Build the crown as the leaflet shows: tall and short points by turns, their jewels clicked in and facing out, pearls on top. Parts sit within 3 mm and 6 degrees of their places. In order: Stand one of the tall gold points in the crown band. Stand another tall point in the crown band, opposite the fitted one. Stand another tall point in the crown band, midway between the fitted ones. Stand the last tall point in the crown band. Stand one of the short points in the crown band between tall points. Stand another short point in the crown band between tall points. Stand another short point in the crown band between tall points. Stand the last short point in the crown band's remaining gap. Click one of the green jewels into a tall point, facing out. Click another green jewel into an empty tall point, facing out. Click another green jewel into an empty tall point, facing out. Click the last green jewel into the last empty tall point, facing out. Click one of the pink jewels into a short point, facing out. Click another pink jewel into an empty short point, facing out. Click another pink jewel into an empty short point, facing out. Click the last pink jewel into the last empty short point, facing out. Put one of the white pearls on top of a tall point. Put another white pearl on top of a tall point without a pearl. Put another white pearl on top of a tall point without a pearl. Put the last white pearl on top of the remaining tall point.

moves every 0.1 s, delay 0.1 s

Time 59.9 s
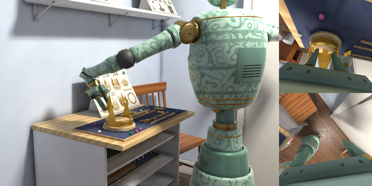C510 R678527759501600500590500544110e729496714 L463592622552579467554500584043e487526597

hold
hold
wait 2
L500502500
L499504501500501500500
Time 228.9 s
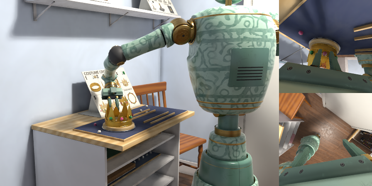C510 R703527712501600500598499520110e742495655 L469596635518576438595504532025e477522606

L487492504491476524500
L487497498491473527500
L488500496491473529500
L488500495491473530500
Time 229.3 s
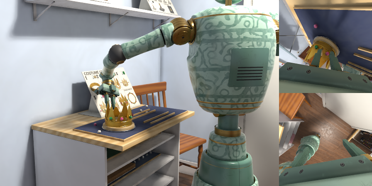C510 R703527712501600500598499520110e742495655 L463593636513573433562546563028e477520611

L489501495492473530500
L489501495492473530500
L490501496493474531500
L490502496493474531500
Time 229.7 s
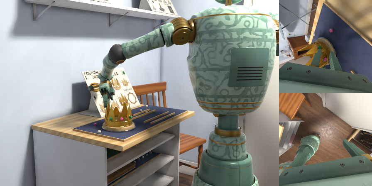C510 R703527712501600499598499520110e742495655 L459593634509570430513569571028e477520613

L489502496494475531500
L489502496494475532500
L489502495495475533500
L489502495495476533500
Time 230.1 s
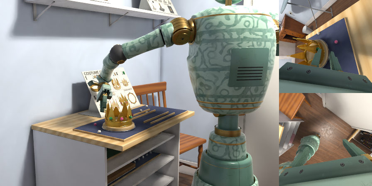C510 R703527712501600499598499520110e742495655 L454594632504567426453567558028e477521616

L489503495496476533500
L489504495497476533500
L489504494497478531500
L489505494497480529500
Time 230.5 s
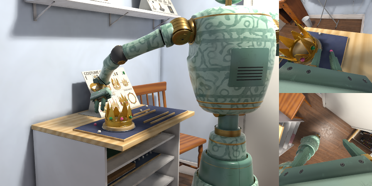C510 R703527712501600499598500520110e742495655 L448596630499563422407529525028e479522619

L491507494498484525500
L493509494499488519500
L496510494499493511500
L498510494
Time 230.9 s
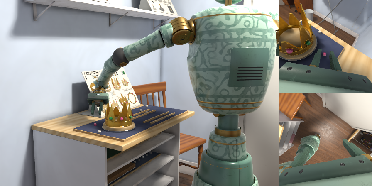C510 R703527712501600499598500520110e742495655 L445599627496560420400502506028e480524622

L499506496500500501500
hold
hold
hold
L500503498
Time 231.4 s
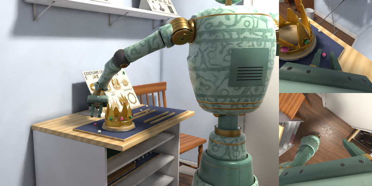C510 R703527712501600499598500520110e742495655 L445602626496560420400500505028e481526622

L500507496
L500510495
L500513493
L500513493
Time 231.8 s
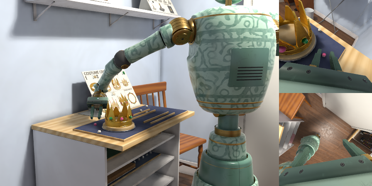C510 R703527712501600499598500520110e742495655 L445605624496560420400500505028e483529623

L500512494
L500509496
L500505497
hold
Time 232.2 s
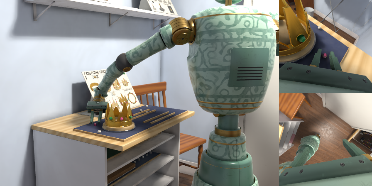C510 R703527712501600499598500520110e742495655 L445610622496560420400500505028e484531624

hold
L500500500
L500500500500500500472
hold
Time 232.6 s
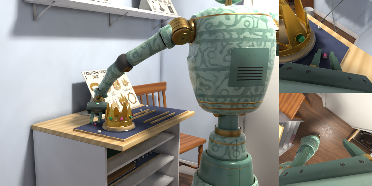C510 R703527712501600499598500520110e742495655 L445610622496560420400500505028e485532624

hold
hold
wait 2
L500491500
L500483500501501498500
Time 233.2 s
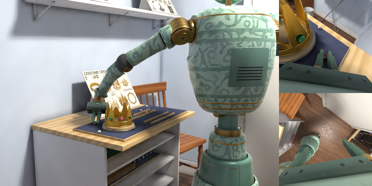C510 R703527712501600499598500520110e742495655 L445610622496560420400500505014e485532624

L500477502505504491500
L500476505509506483500
L499481507513509476500
L499488508516512473500
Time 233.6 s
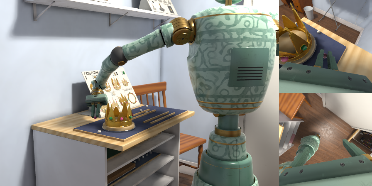C510 R703527712501600499598500520110e742495655 L445600624501568427402517514014e478523616

L499492508518513473500
L499493508519514474500
L498493508519514477500
L498494508518513480500
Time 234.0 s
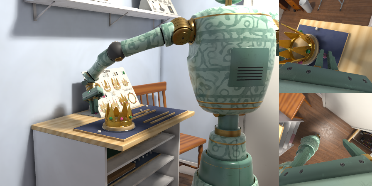C510 R703527712501600499598500520110e742495655 L444597627518581445421546541014e475517610

L499496505513510485500
L500497504509506491500
L500498502504503496500
L500499500501501499500
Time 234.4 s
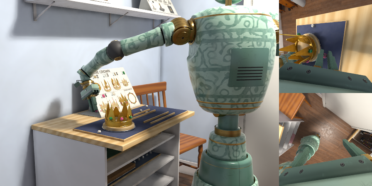C510 R703527712501600499598500520110e742495655 L444595630528586457437550559014e475516608

hold
hold
B500499501
B502497510
B506492527
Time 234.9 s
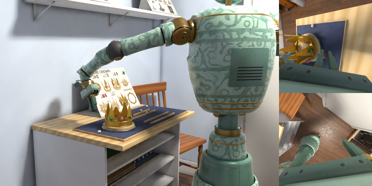C510 R703527712501600500598499521110e741495657 L444595629529586457438551559014e475516607

B510488543
B513485554
B514483559
B513484556
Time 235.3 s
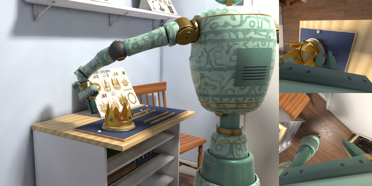C510 R694527727501600500595500532110e738495676 L446595614533586461431551552014e479516597

B511488545
B507492529
hold
hold
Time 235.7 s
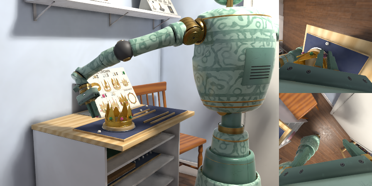C510 R680527743501600499590499544110e731496698 L450595598538586466425551542014e485516584

hold
hold
L499498502502504498500
L499495504505510496500
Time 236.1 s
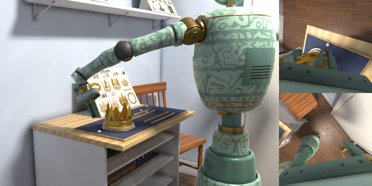C510 R680527743501600500589500545110e731495698 L450595597538586466424551542014e486516584

L498493507509517493500
L496491509513522491500
L496491510519521489500
L497492508524518488500
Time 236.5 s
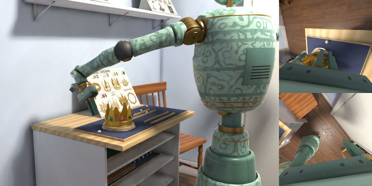C510 R680527743501600500589500545110e731495698 L449592601540586469446549569014e485516586

L498495506526513489500
L498496505527509490500
L499497505526505492500
L500497505523503493500
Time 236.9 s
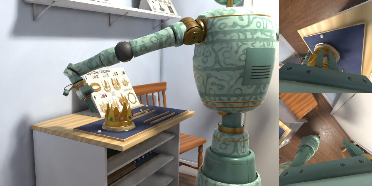C510 R680527743501600500589500545110e731495698 L448590604551586496467523592014e486518588

L503498504518502495500
L506501504514501496500
L508503502508501497500
L509502503503501499500
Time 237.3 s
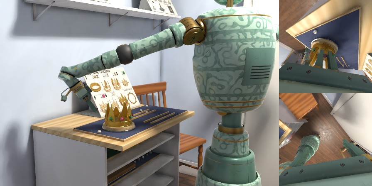C510 R680527743501600500589500545110e731495698 L449589605557581515470503595014e486520593

L506500501501500500500
L503499500
hold
hold
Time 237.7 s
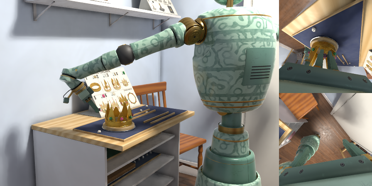C510 R680527743501600500590500545110e731495698 L452590606558580517471500596014e487520586

hold
hold
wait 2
L499499499
L499499498
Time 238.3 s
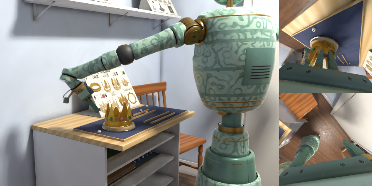C510 R680527743501600500589500545110e731495698 L451590606558580517471500596014e487520586

hold
hold
hold
L500504500500500501500e502504498
L501508500499501503500e502505493
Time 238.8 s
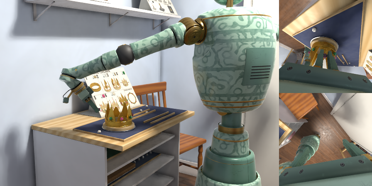C510 R680527743501600500590499545110e731496698 L451590606557580517471500596014e487521586

L502514500498501504500
L503518501499501505500
L506517502499501504500
L509511502499500503500
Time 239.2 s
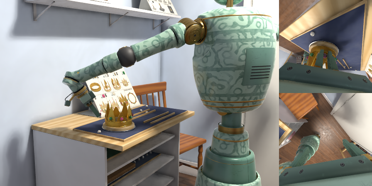C510 R680527743501600500589500545110e731495698 L453597606553584515473500596014e488522583

L509505502
L508501502
L507499502501500500500
L508499502
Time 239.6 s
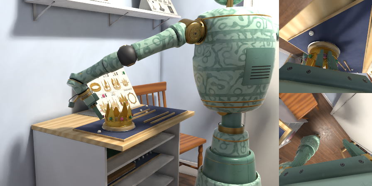C510 R680527743501600500589500545110e731495698 L456599607551585514473501596014e489521577

L510501503
L511502503
L508502502
L508502502
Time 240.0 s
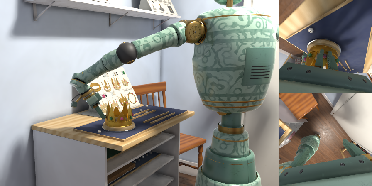C510 R680527743501600500589499545110e731495698 L459599608550585515472500596014e489518573

hold
hold
hold
L503502501
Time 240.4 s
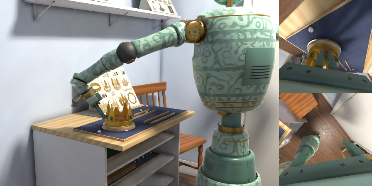C510 R680527743501600500589499545110e731495698 L459599608550585515472500596014e489517573

L499501499
L496501498
L493501498
L494500498
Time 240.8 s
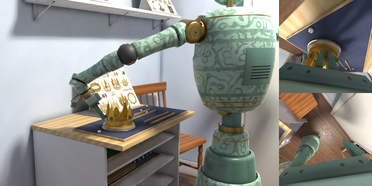C510 R680527743501600500590500545110e731495698 L458599608552584515473500596014e489519575

hold
hold
hold
hold
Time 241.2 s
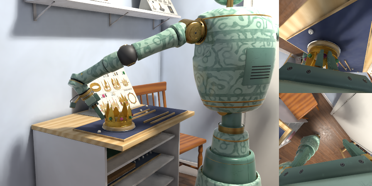C510 R680527743501600500590500545110e731495698 L457599608552584515473500596014e489520576

L501500500
L503500500499500500511
L503500500
L501499500
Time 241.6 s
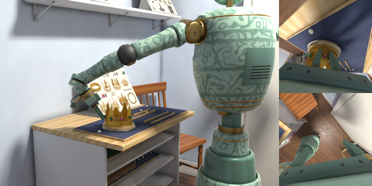C510 R680527743501600500589499545110e731495698 L458599608552584514473501596025e489520575

L495492499
L488484500501501501500
L480478510504506501500
L476476524507511502503
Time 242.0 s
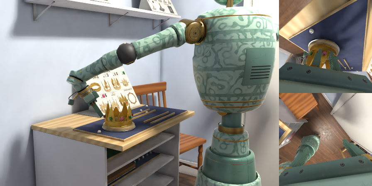C510 R680527743501600500589499545110e731495698 L453593609551585515476498597025e488520579

L486482542508514503500
L499490555508514504500
L511495559508512505500
L518497558507510505500
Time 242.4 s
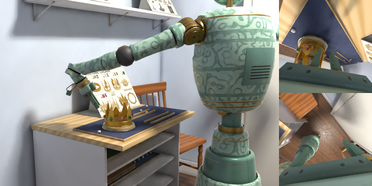C510 R680527743501600500589499545110e731495698 L450588627550585515494487599028e487522590

L522500556506509505500
L525501556505507505500
L527502556505506506500
L528502554505506507500e503508515
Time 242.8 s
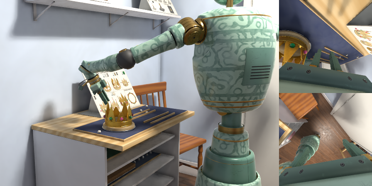C510 R680527743501600500589499545110e731495698 L462588655544589516510478597028e488527597

L529502553505506508500
L529503552506506510500
L531504551506506511500
L532504550505505513500
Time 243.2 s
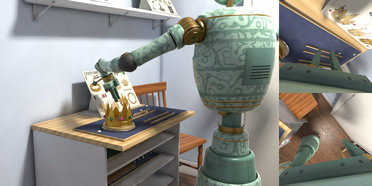C510 R680527743501600500589499545110e731495698 L475590679532593519523473594028e491531605

L532504549505505516500
L532504547505505517500
L532505544505504519500
L532506543505504521500
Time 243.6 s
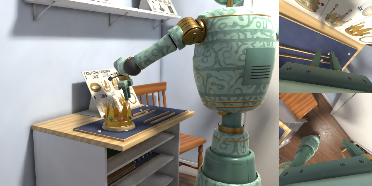C510 R680527743501600500589499545110e731495698 L487591697513596523535474590028e494535612

L532507541505504522500
L532507540504503523500
L532507538504503524500
L531507536504502525500
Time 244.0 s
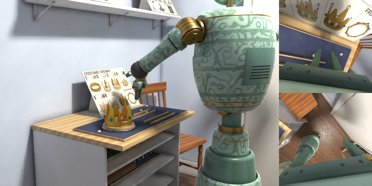C510 R680527743501600500589499545110e731495698 L501594716482594529547482586028e503541626

L528507534504502524500
L526508531503502523500
L521509525502501520500
L514510520502501515500
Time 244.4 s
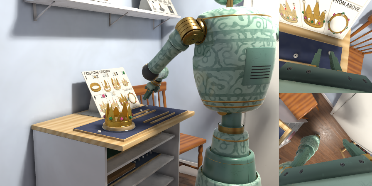C510 R680527743501600500589499545110e731495698 L514598731453581535554495584028e517545641

L506512512501501509500
L500512505501500504500
L498508501
hold
